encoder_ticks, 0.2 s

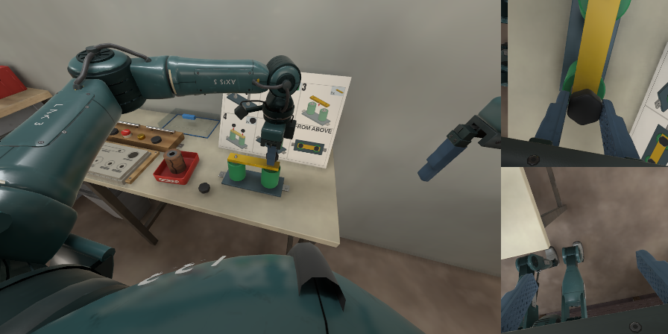R joints 119 62 -96 116 -68 103 -125, 373 -266 247, -1 0 -100, 0 -100 0, 110. L joints 98 23 -95 92 -83 88 157, 471 62 131, 1 0 -100, 100 -3 1, 34. Torso joints 383. Base. Head 16 46. Camera 107 22 461, 67 19 -72, 27 -96 0
3405,2757,959,3364,1269,3214,626,110,3163,2314,968,3095,1104,3045,3830,34,383,0,0,2048,2229,2572

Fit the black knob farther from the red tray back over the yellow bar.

3405,2757,959,3364,1269,3214,626,110,3157,2314,964,3098,1098,3039,3834,1,383,0,0,2048,2228,2571
